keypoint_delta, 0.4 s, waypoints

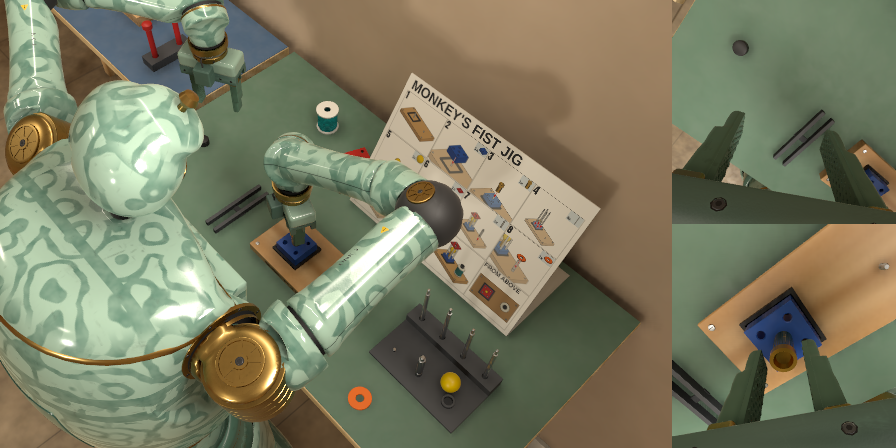R -70 1071 716, -1 100 0, 35 0 -94, 32. L -220 960 946, 0 100 0, 95 0 -32, 66. Base. Camera 1158, 0 83 56, 100 -1 0

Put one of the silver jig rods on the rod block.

R528449482496500499501500501 L500500500
